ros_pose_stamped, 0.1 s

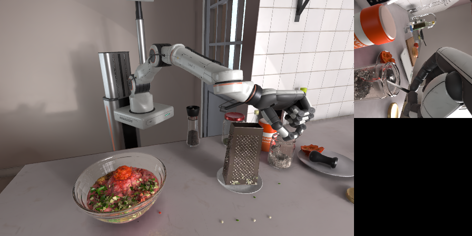R 944 -121 134, 67 -6 -74, 35 91 24, 0, tips 24 54 155, 26 76 157, 9 62 98, -14 58 87, -30 57 79. Camera 964 -768 408, -58 73 -35, 79 61 -3
pose: {position: {x: 0.9445, y: -0.1209, z: 0.1345}, orientation: {x: 0.211, y: 0.909, z: 0.050, w: 0.355}}
gripper: {position: 0.0000}
thumb: {thumb_x: 0.0243, thumb_y: 0.0543, thumb_z: 0.1550}
index: {index_x: 0.0263, index_y: 0.0763, index_z: 0.1571}
middle: {middle_x: 0.0095, middle_y: 0.0624, middle_z: 0.0975}
ring: {ring_x: -0.0142, ring_y: 0.0581, ring_z: 0.0868}
little: {little_x: -0.0302, little_y: 0.0569, little_z: 0.0787}

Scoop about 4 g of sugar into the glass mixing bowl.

pose: {position: {x: 0.9466, y: -0.1255, z: 0.1366}, orientation: {x: 0.241, y: 0.910, z: 0.049, w: 0.333}}
thumb: {thumb_x: 0.0250, thumb_y: 0.0572, thumb_z: 0.1540}
index: {index_x: 0.0272, index_y: 0.0719, index_z: 0.1545}
middle: {middle_x: 0.0094, middle_y: 0.0626, middle_z: 0.0971}
ring: {ring_x: -0.0144, ring_y: 0.0580, ring_z: 0.0868}
little: {little_x: -0.0294, little_y: 0.0570, little_z: 0.0788}
